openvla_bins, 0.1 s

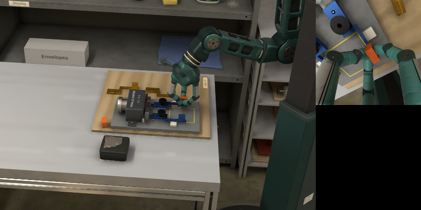R 83 -14 1758, -6 76 64, 91 -22 34, 9, tips 0 -9 149, 17 10 152, -8 5 148. Base. Camera 1925, 3 -83 -56

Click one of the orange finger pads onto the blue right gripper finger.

128 127 127 128 128 128 0 128 128 128 128 128 128 128 128 128 128 128 128
